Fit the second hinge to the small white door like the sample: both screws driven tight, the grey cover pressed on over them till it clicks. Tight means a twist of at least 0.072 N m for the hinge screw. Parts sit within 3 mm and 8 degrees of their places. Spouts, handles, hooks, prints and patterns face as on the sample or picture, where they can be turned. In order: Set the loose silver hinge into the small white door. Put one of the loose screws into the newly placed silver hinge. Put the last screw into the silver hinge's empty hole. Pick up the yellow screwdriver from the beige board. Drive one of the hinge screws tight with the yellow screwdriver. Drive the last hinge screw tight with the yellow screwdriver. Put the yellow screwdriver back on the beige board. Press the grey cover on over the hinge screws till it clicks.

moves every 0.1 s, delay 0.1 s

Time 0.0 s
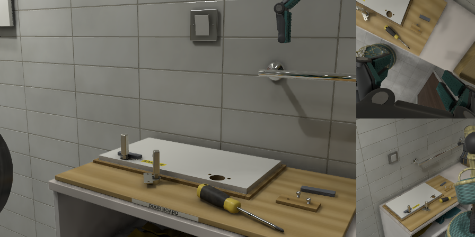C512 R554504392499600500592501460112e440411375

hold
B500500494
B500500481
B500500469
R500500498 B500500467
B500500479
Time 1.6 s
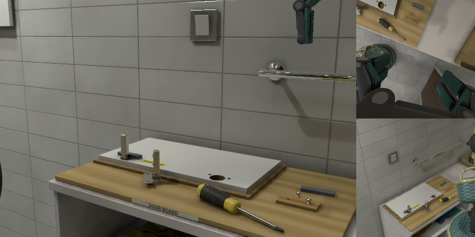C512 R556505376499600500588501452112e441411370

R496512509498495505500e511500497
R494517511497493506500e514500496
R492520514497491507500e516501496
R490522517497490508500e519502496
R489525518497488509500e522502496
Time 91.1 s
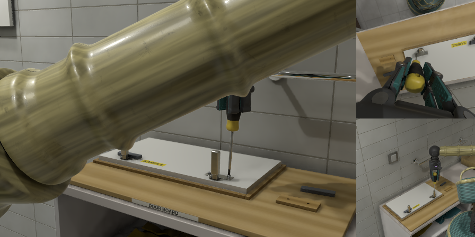C512 R529536450500600500464500593031e549482332

R499502498499554500500e494489497
R498502497500554500500
R498502497500554500500
R497502498499554500500e492485499
R497501499499554500500
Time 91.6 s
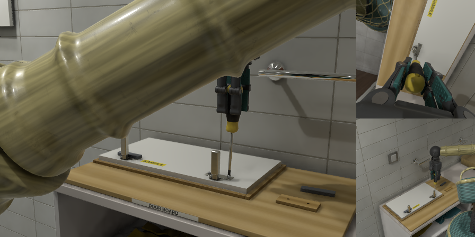C512 R528537449500600501559500581031e545476330

R497501499499554500500e490482501
R497501500499554500500
R496501501499553500500e487479503
R496501501499554500500e486479504
R497501501499554500500e484477504
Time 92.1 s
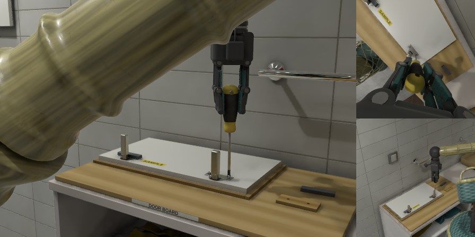C512 R526537449501600500600499493031e539466330

R498501502499554501500
R498501503499555501500e479472508
R498501503499556500500
R498501503499557500500e474470510
R499501503500558500500
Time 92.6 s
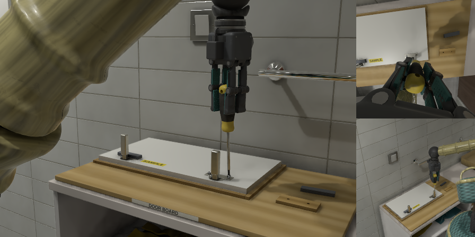C512 R526537450500600500545500411031e529452333

R500501503500552500500e473472512
R500501502499541500500
R500501502499526500500
R500501501500512500500
hold
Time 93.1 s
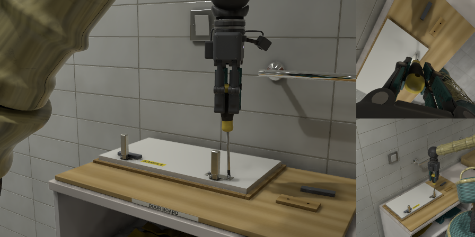C512 R526537451500600500473500404031e516439338

hold
R500497500499501500500
R499495500499499500500e502502498
R499495499500482500500e512512493
R499497498500462500500e522521489
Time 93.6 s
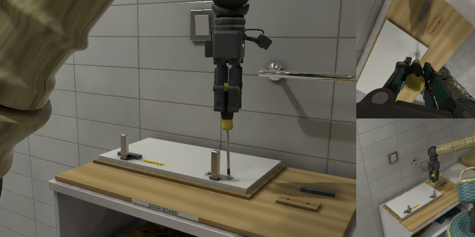C512 R526536451500600499474499403031e515439338

R499499497500451500500e528527489
R499500497499445500500
R500500497499444500500e528531491
R500499497500443500500
R501500497500444500500e524529493
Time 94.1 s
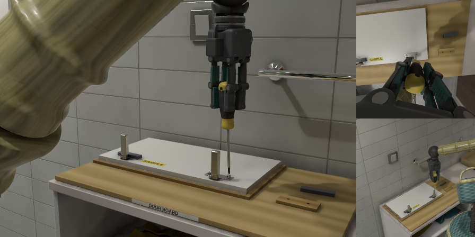C512 R526535450500600499564499423031e529452333

R501500497500446500500
R501500499499446500500e518525497
R502500499499446500500
R503500500500447500500
R503500500500447500500e513520499
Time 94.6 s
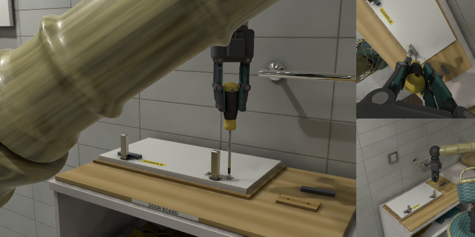C512 R527535449500600499599500515031e539466330

R502499500500446500500
R502500501500447500500e511518501
R502500502500448500500
R502499503500448500500
R501499503500448500500e507513504
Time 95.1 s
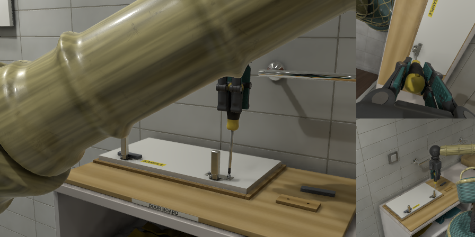C512 R529535449500600500542500591031e545476330

R500499503500448499500
R500500503500448499500e506512504
R499500503500449500500
R499500503500449500500
R498499503500448500500e505510505
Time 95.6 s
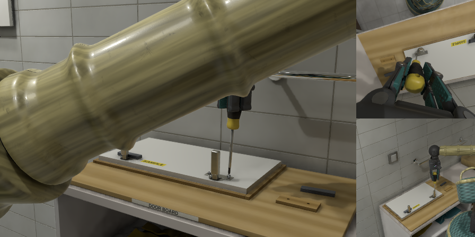C512 R529535451500600500449500586031e549482332

R497499503499447500500
R497500502499452500500
R497500502500461500500
R498500501501476500500
R499500500500491500500e502505501
